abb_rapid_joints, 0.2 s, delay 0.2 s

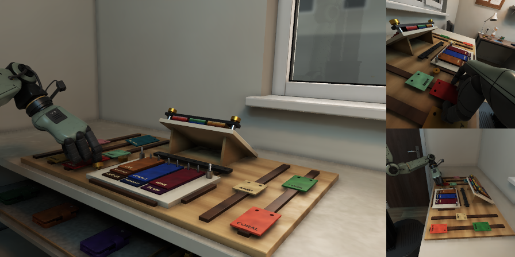R joints -20 1 99 -43 -105 125, 504 -21 26, 35 -12 -93, -31 -95 1, 33, tips 20 19 136, 22 90 136, 8 52 89, -13 48 80. Torso joints 701. Camera -167 -533 277, 93 31 -20, 32 -95 3
MoveAbsJ [-19.5,0.8,98.9,-43.4,-104.7,125.1], vmax, fine, tool0;
g_MoveTo 33.1;
Set_thumb [19.8,19.1,135.9];
Set_index [21.5,90.3,135.8];
Set_middle [8.1,52.3,89.1];
Set_ring [-13.3,48.4,79.8];
Set_torso [701.0];

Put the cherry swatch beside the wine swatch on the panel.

MoveAbsJ [-19.3,0.5,98.9,-42.9,-104.1,125.6], vmax, fine, tool0;
g_MoveTo 26.3;
Set_thumb [22.0,24.4,128.2];
Set_index [21.9,86.9,130.0];
Set_middle [8.1,52.3,89.2];
Set_ring [-13.2,48.4,79.9];
